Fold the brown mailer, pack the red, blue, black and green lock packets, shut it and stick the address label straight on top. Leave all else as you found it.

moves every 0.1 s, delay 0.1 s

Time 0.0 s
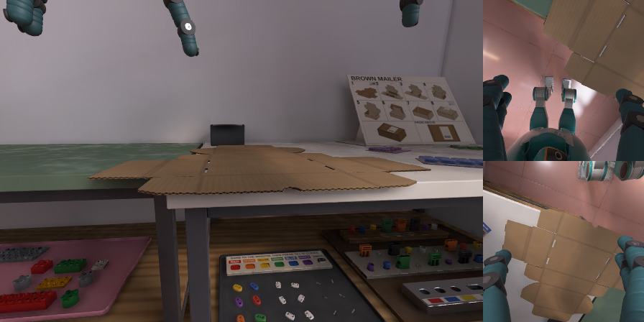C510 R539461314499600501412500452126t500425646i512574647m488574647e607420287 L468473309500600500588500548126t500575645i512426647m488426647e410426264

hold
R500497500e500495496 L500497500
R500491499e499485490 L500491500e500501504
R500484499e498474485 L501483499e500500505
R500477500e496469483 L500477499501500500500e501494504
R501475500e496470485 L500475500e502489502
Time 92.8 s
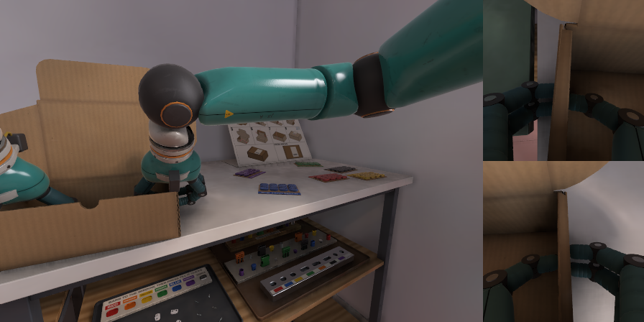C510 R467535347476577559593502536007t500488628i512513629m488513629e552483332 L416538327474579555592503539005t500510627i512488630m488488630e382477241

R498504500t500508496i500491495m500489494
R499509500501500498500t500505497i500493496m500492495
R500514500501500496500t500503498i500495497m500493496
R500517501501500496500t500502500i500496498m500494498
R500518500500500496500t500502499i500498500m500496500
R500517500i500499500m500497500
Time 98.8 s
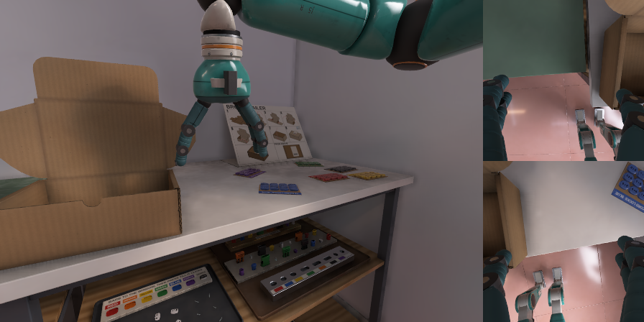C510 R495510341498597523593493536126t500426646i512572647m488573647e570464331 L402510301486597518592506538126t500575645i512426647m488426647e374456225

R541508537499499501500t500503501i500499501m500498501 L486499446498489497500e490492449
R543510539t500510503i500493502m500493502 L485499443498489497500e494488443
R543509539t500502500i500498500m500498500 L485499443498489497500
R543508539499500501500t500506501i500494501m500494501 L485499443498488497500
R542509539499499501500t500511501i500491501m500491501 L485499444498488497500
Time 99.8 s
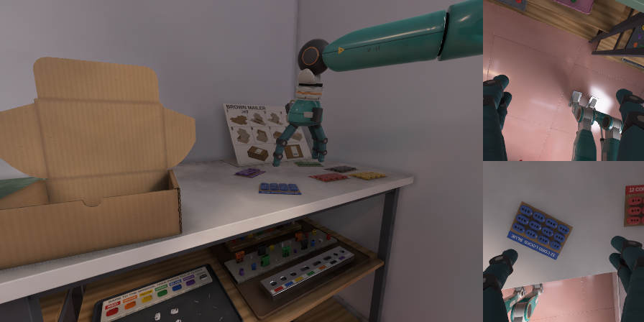C510 R542519383495598521592496538118t500432646i512567647m488567647e598462319 L386508240491599508569500573126t500575645i512426647m488426647e381441162

R543508540500499500500 L486499445498489497500
R542507541 L488499453499491498500
R541508540 L490499464499492499500
R536507536 L494500480499495499500
R527505527501499500500 L498500494
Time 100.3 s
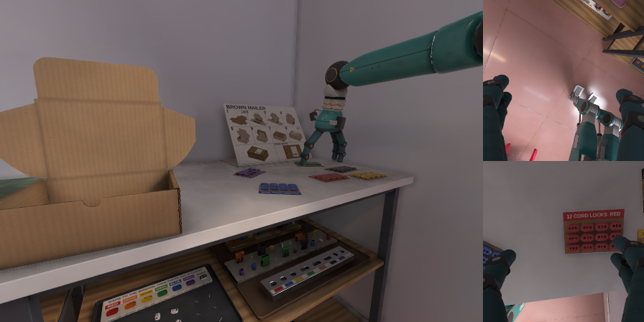C510 R566524405494598519592498539120t500431646i512568647m488568647e593466323 L379508213494600505553499585126t500575645i512426647m488426647e401436139

R514503515
R505501505
L500500500
hold
R499500500
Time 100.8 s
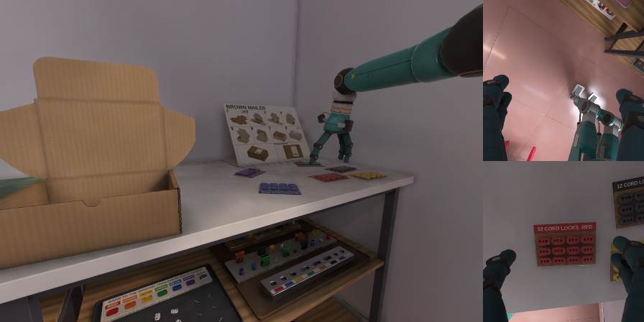C510 R574525412494598520592498540120t500431646i512568647m488568647e587468326 L378508212494600504552499585126t500575645i512426647m488426647e403436138

hold
R499499499
hold
hold
hold
R504514500
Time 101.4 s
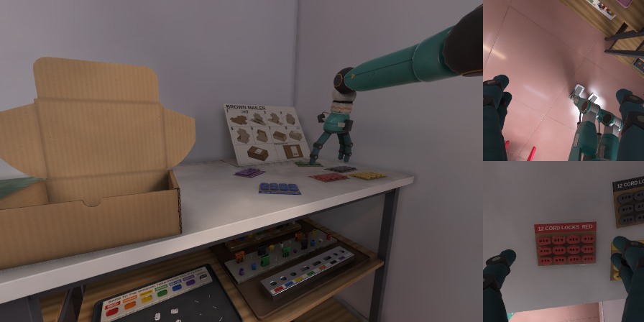C510 R574525411494598520592497540120t500431646i512568647m488568647e587468326 L378508212494600504552500585126t500575645i512426647m488426647e402436138

R507527500499501500500
R505529500
R502522501t500505500i500496500m500496500
R500512500i500495500m500495500
Rt500504500i500495500
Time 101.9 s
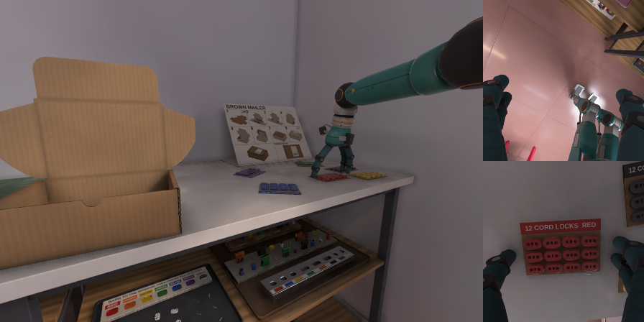C510 R576536411494598519592498539117t500432646i512567647m488567647e586473326 L378508212494600504552500585126t500575645i512426647m488426647e402436138

Rt500503500i500495500m500496500
Ri500495500m500496500
Rt500503500i500495500m500496500
Rt500503500i500495500m500496500
Rt500498500i500501500m500496500
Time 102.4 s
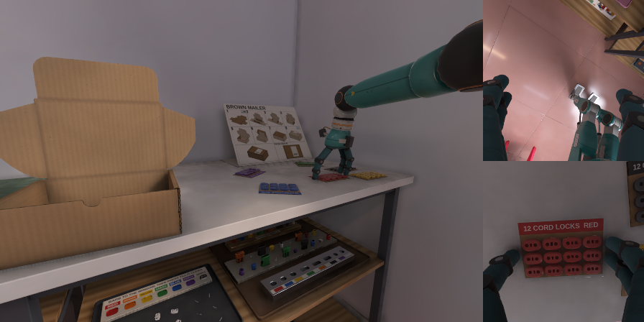C510 R576537411494598519592498539106t500437645i512559647m488560647e586474326 L378508212494600504552500585126t500575645i512426647m488426647e402436138

Rt500501500i500499500m500499500
Rt500506501i500496500m500498500
Rt500511502i500492501m500495501
Rt500512502i500491501m500493501
R500497500m500492501
R498484498t500512501i500490501m500491501
R493470494
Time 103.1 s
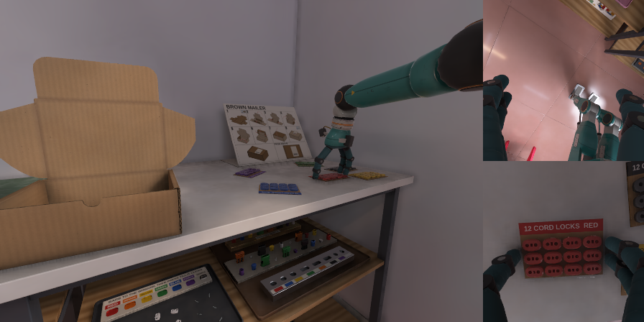C510 R576536411494598519592498539103t500438646i512557647m488559647e586473326 L378508212494600504552500585126t500575645i512426647m488426647e402436138

R480474483i500495501m500489501
R467486471i500499500m500487501
R459492464
R456492462
R454492461
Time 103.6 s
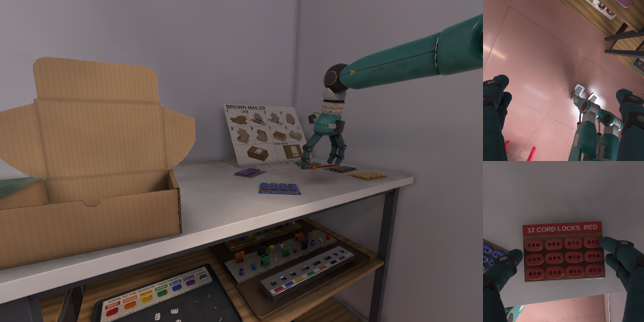C510 R560525399495598520592497539099t500440646i512552647m488560646e596466321 L378508212494600504552500585126t500575645i512426647m488426647e402436138

R453492461
R454492461
R454492461499501500500e495496503
R454491461e490497506
R454491462
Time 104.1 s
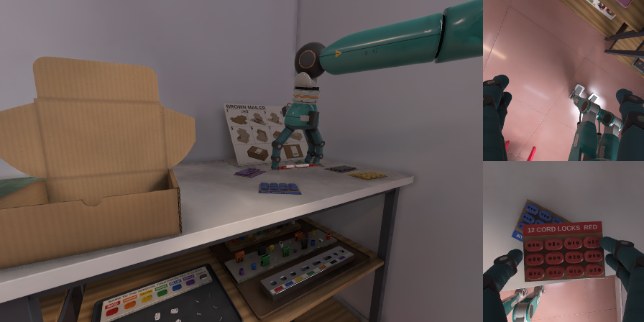C510 R534520378495598520592497538099t500440646i512552647m488560646e597462320 L378507212494600504552500585126t500575645i512426647m488426647e402436139

R454492462
R454493462
R453491462
R454491463
R453493465500500500500
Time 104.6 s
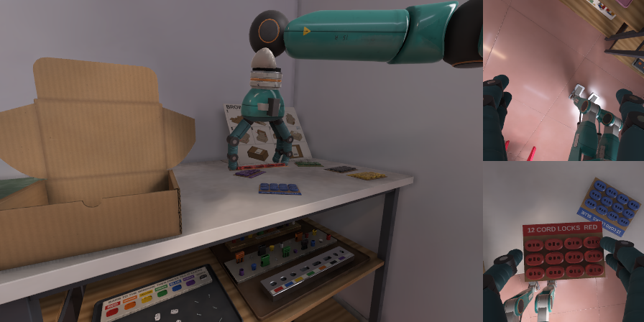C510 R508516357494598520592497538099t500440646i512552647m488560646e585465327 L378508212494600504552500585126t500575645i512426647m488426647e402436138

R450495468t500509501m500486502e455503513
R448496472
R445497475
R444500477
R443501480
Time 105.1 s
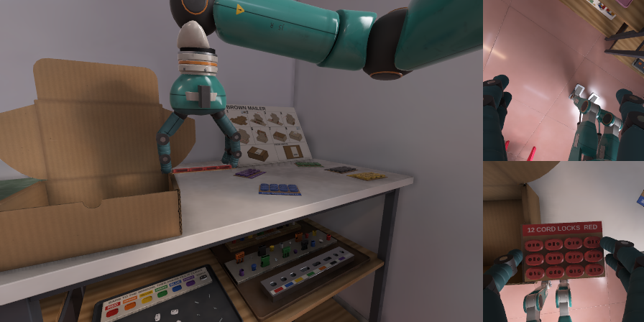C510 R479514341495598519592497538099t500440646i512552647m488560646e559468333 L378508212494600504552500585126t500575645i512426647m488426647e402436138

R442502481501500501500
R443501482
R449501484
R458500487
R474500491 L500500500
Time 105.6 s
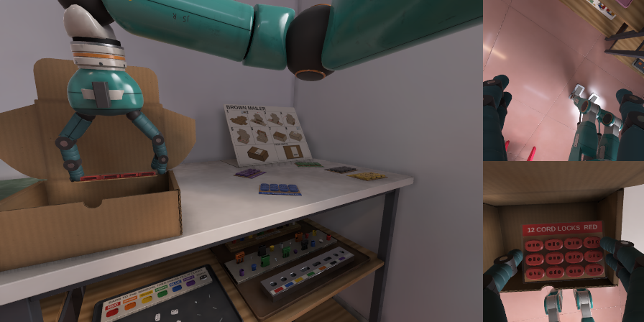C510 R449515331495598520593498538099t500440646i512552647m488560646e528469329 L378508212494600504552500585126t500575645i512426647m488426647e402436138

R491500497 Le500504500
hold
hold
R500499500
hold
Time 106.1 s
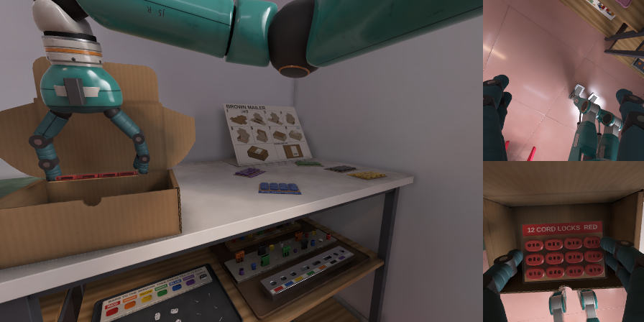C510 R445514330494598520592498538099t500440646i512552647m488560646e521468327 L378507212494600504552500585126t500575645i512426647m488426647e402436138

hold
R501501500
hold
hold
R500515501500501499500
R499531503
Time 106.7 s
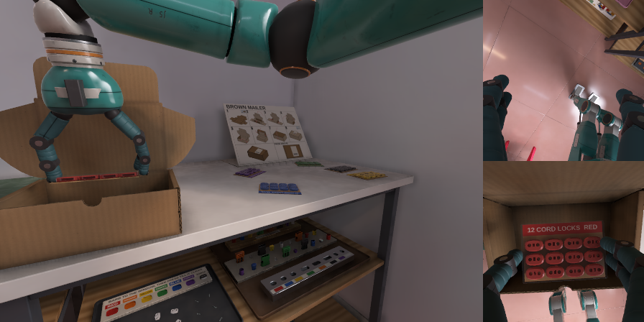C510 R445515330494598520593498538099t500440646i512552647m488560646e521469327 L378507212494600504552500585126t500575645i512426647m488426647e402436138

R499540502
R500539501
R500531500
R500521500t500507501i500499500m500489501
R500510499t500502500m500496501
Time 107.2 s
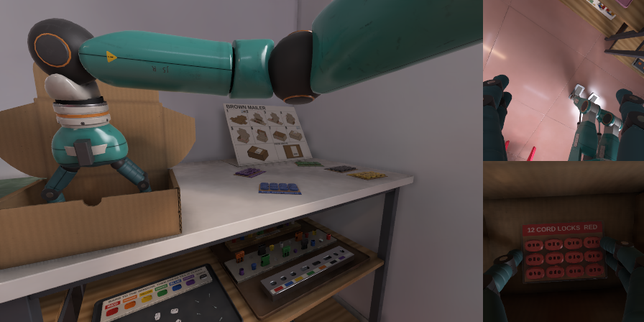C510 R445534330495598520593497537099t500440646i512552647m488560647e522478326 L378507212494600504552500585126t500575645i512426647m488426647e402436138

Rt500499500i500501500m500501500
Rt500498500i500502500m500502500
Rt500497500i500504500m500503500
R501502500499500501500t500496500i500505500m500504500
Rt500494500i500514500m500507500
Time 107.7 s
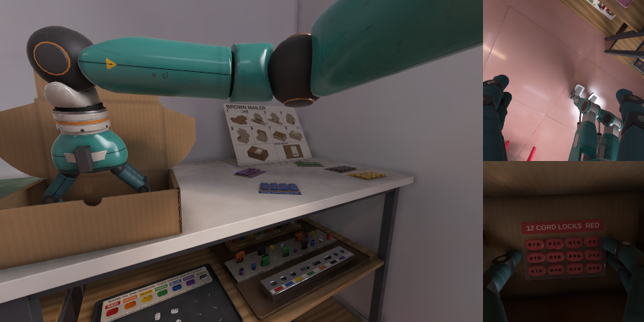C510 R445535330495598520593497537104t500437646i512554646m488564646e521479326 L378508212494600504552500585126t500575645i512426647m488426647e402436138

Rt500496500i500516500m500505500
Ri500515499
Ri500510499m500499501
R500499500i500505499
R500483499i500501500m500498501
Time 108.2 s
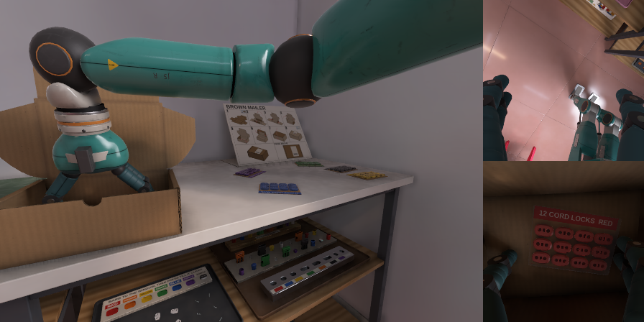C510 R445536330495598520593497537122t500432646i512573646m488570646e522479326 L378507212494600504552500585126t500575645i512426647m488426647e402436138

R501464499i500495501
R503451499i500493501m500497500
R508449501500501500500i500498501m500499500
R523464512500504499500t500499500i500499500
R539483524500507499500
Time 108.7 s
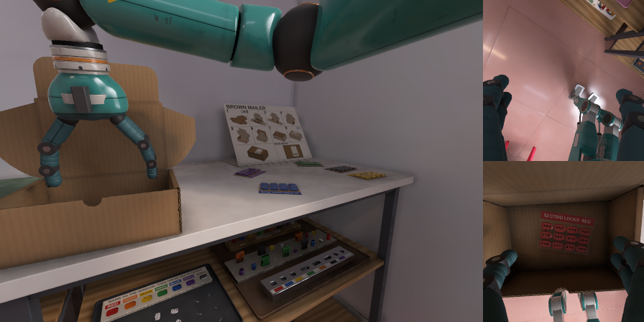C510 R448514331495598520593498536119t500432646i512569647m488568647e523469328 L378507212494600504552499585126t500575645i512426647m488426647e402436138

R546495530499509500500t500499500
R548500532500509500500
R548502531500508500500
R548502531500508500500
R547504531500509500500
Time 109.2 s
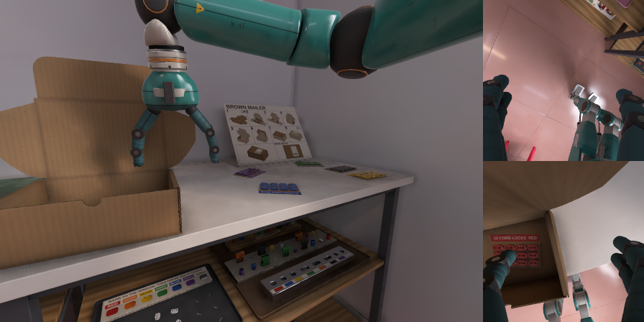C510 R474512347498598520598498521120t500431646i512568647m488568647e546467333 L378507212494600504552499585126t500575645i512426647m488426647e402436138

R548506531500509500500
R547509530500509499500
R547511531500509500500
R546513531500508500500
R546514530500508500500
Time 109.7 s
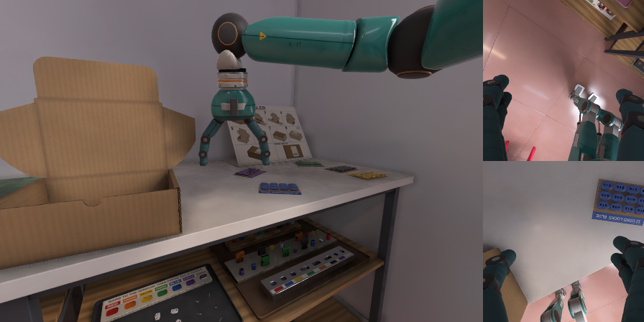C510 R500517364501598521600498504120t500431646i512568647m488568647e569468332 L378507212494600504552499585126t500575645i512426647m488426647e402436138

R546515530500509500500
R545515530500509500500
R538512525500507500500
R529509520500505500500
R516505511501503500500
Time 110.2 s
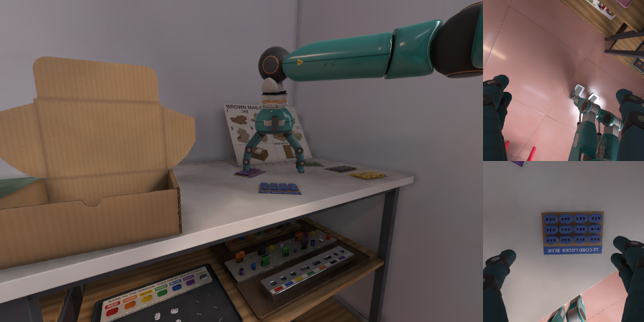C510 R524524379504598520599498489120t500431646i512568647m488568647e583468327 L378507212494600504552500585126t500575645i512426647m488426647e402436138

R505502503
hold
hold
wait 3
R499499500
hold
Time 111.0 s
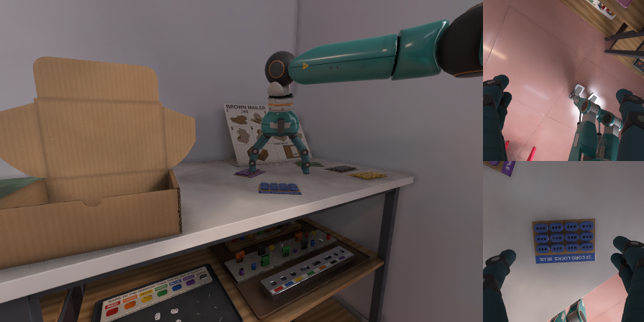C510 R526525381505598521599498488120t500431646i512568647m488568647e585468327 L378507212494600504552500585126t500575645i512426647m488426647e402436138

hold
hold
R502514502
R504528504e500507500
R504530503499501500500
R501523502t500504500i500496500m500496500
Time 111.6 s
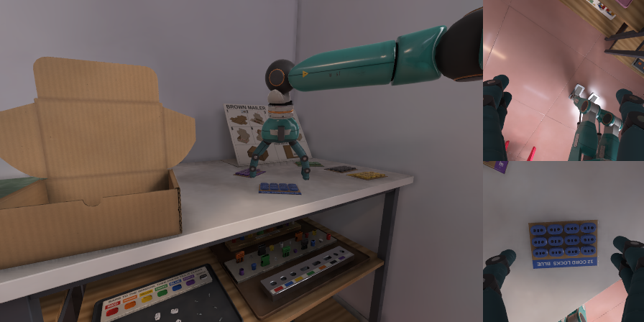C510 R527531382505598521599498488120t500431646i512568647m488568647e585470327 L378507212494600504552500585126t500575645i512426647m488426647e402436138

R500513500500500500500t500505500i500495500
Ri500495500m500496500
Rt500504500i500495500m500496500
Ri500495500m500495500
Rt500504500i500495500m500495500
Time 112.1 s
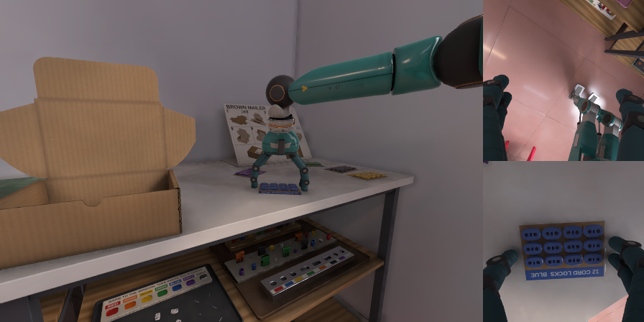C510 R527537382505598520599498487112t500434645i512562647m488564647e585472327 L378508212494600504552500585126t500575645i512426647m488426647e402436138

Rt500504500i500495500m500494500
Ri500495500m500494500
Rt500500501i500501500m500494501
Ri500501500m500493501
Rm500493501
hold
Rt500505501i500498501m500497501
Rt500510501i500494501m500494501
Rt500513501i500491501m500491501
Rm500490502
R500499500t500512501i500491500m500489501
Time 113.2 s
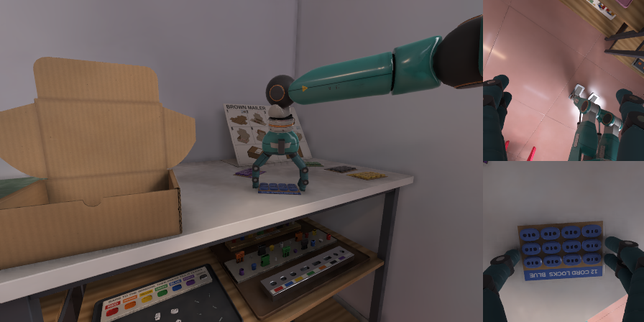C510 R528537382505598520599498487103t500438645i512558647m488559646e585472327 L378508212494600504552500585126t500575645i512426647m488426647e402436138

R499485498i500491501
R495470494500499500500
R482468480500496500500
R469475465500493500500
R463480458500491500500
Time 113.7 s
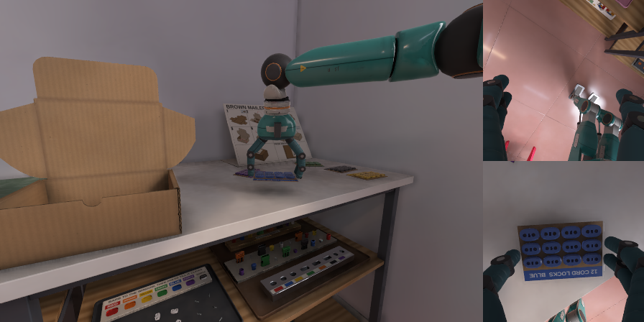C510 R522526376504598520600498491103t500438645i512558647m488558646e585469327 L378507212494600504552500585126t500575645i512426647m488426647e402436138

R463483456500491499500
R463483457500492499500
R461483458499492500500
R458486461499491500500e466497509
R454489465500491500500
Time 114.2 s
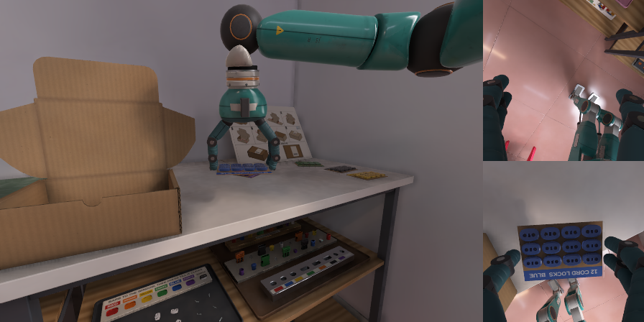C510 R500516352501598521600497508103t500438645i512558647m488558646e575467330 L378507212494600504552500585126t500575645i512426647m488426647e402436138

R450493470500491500500
R447496474500491500500
R445499478500491500500
R443500481500491501500
R443501482500492501500
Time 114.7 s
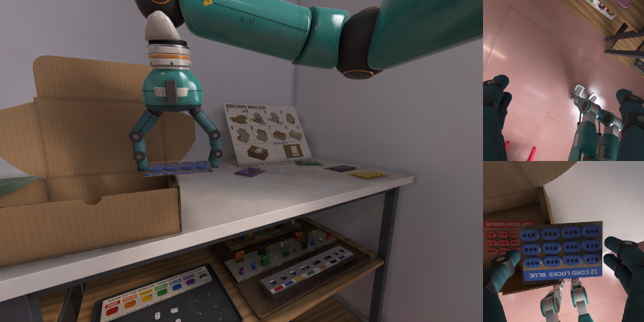C510 R471513338498598521597497525103t500438645i512558647m488558646e548468333 L378507212494600504552500585126t500575645i512426647m488426647e402436138

R444502483500492500500
R452501485500493500500
R463501488500494501500
R480500494
R494500498
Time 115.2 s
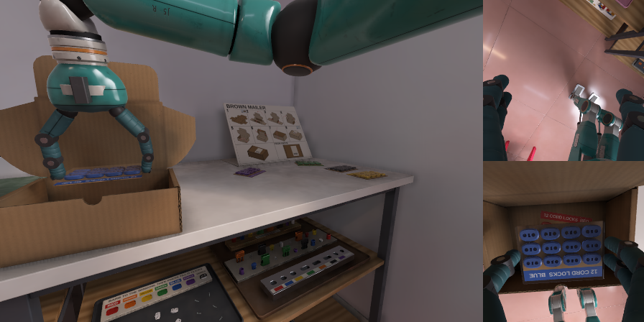C510 R445514330495598519593497537103t500438645i512557647m488558646e522468328 L378507212494600504552500585126t500575645i512426647m488426647e402436138

hold
hold
hold
hold
R500514502
R499528503
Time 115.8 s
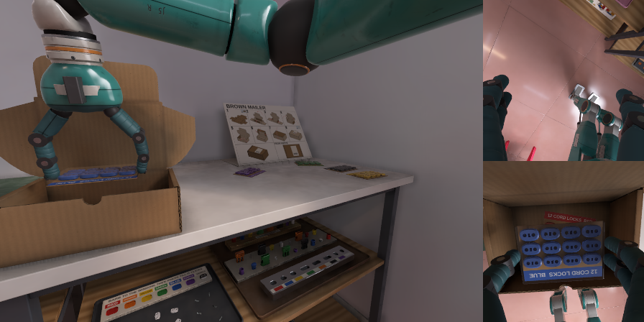C510 R445514330494598520593498537103t500438645i512557647m488558646e521468327 L378507212494600504552500585126t500575645i512426647m488426647e402436138

R499535502500500499500
R500535501
R500527500
R500518500t500509502i500493501m500493501
R500508500t500503500i500498500m500497500
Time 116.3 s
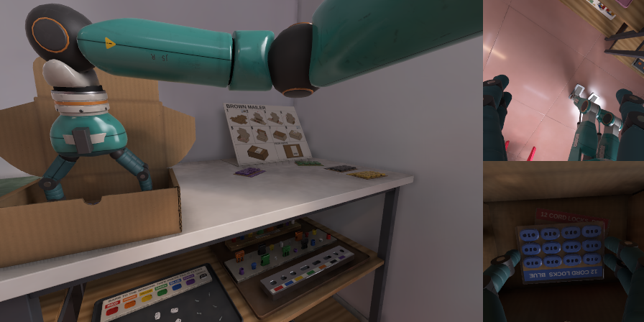C510 R445531330496598520593497537103t500438645i512557647m488558646e521476327 L378507212494600504552500585126t500575645i512426647m488426647e402436138

R500503500t500499500i500501500m500501500
Rt500498500i500502500m500502500
R500500500t500497500i500503500m500503500
Rt500496500i500504500m500504500
Ri500506500m500506500
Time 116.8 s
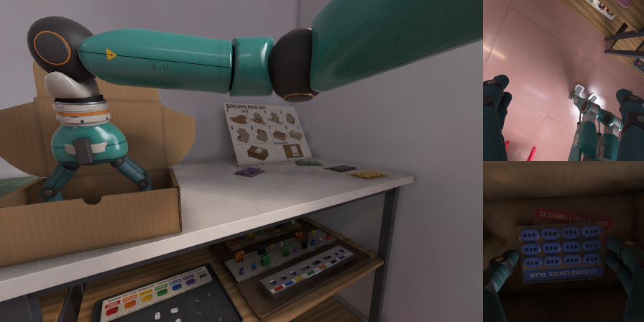C510 R445533330495598520593497537108t500435645i512560647m488560646e521477327 L378507212494600504552500585126t500575645i512426647m488426647e402436138

Rt500499500
hold
hold
R500497500t500501501i500501500
R501480499
R503461498t500499500i500502500m500502500
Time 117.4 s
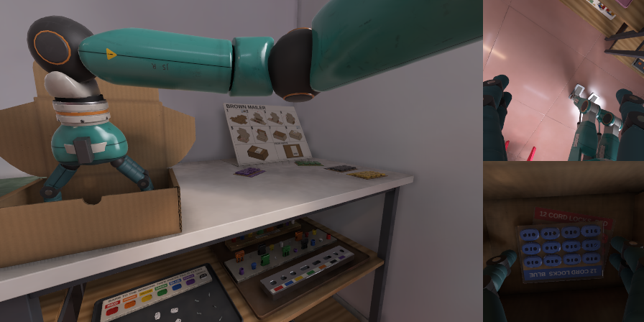C510 R445532330495598520593497537116t500432645i512566647m488566646e521477327 L378507212494600504552500585126t500575645i512426647m488426647e402436138

R510453501t500498500i500502500
R521456506500499500500
R537473516
R549492524499498500500
R555502528499498499500
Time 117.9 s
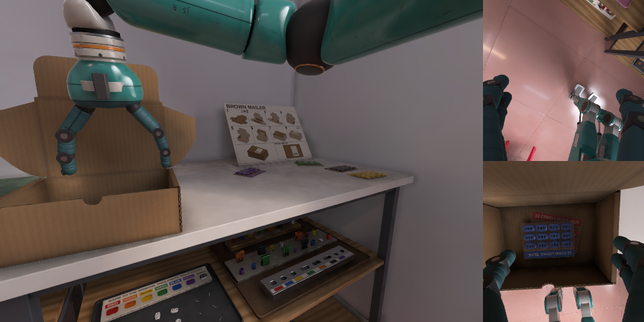C510 R454512333494598520593497538120t500431645i512568647m488568646e530467330 L378507212494600504552499585126t500575645i512426647m488426647e403436138

R556504528499498499500
R555505527499498500500
R555505526500498500500
R555506527500498500500
R555507527500498500500
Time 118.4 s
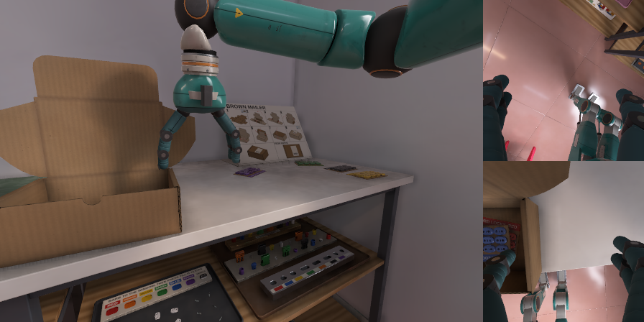C510 R485513348494598519591498541120t500431645i512568647m488568646e562467333 L378507212494600504552499585126t500575645i512426647m488426647e402436138

R555507527499498500500
R554506527499498500500
R554507528500498500500e543488481
R554507528500498500500
R555506527
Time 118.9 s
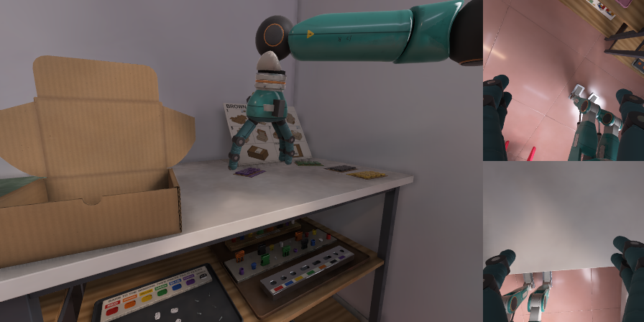C510 R516517363493598519589498545120t500431645i512568647m488568646e589464325 L378507212494600504552499585126t500575645i512426647m488426647e402436138

R555507527500498500500
R554506528
R554506528500498500500
R554506528500498500500
R555507528500498500500
